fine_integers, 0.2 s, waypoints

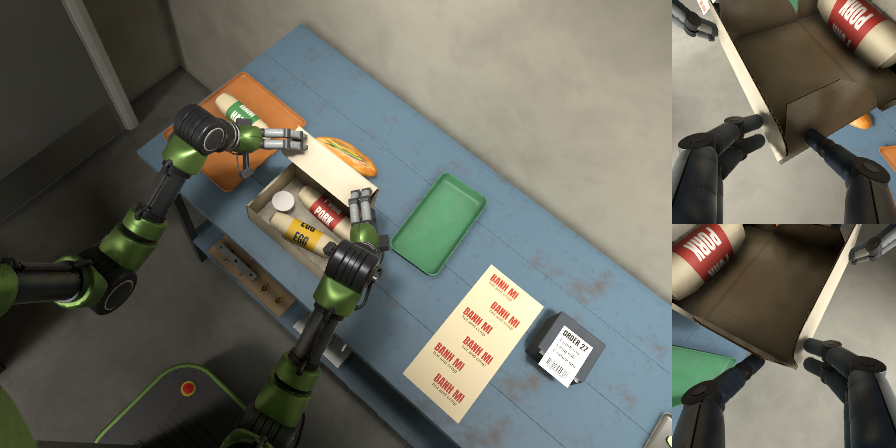R 687 -32 1077, 76 55 -34, 0 53 85, 41, tips 0 -29 146, 12 29 147, -12 28 147. L 690 178 1077, 74 -57 -35, 1 54 -84, 42, tips 0 30 144, 12 -30 146, -12 -27 146. Base. Camera 233 -238 2071, 35 21 -92, 66 -75 8
68653,-3239,107745,5196,20427,11310,4060,0,-2920,14558,1151,2887,14658,-1152,2813,14683,69040,17786,107706,-4903,20664,-11401,4153,0,2990,14449,1152,-3018,14581,-1151,-2728,14558,0,0,0

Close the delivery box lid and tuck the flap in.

68683,-3170,107660,5182,20431,11301,3964,0,-3041,14595,1151,2708,14734,-1152,2785,14615,69064,17799,107697,-4893,20667,-11419,2241,0,2591,14449,1151,-2536,14608,-1151,-2368,14555,11,27,4
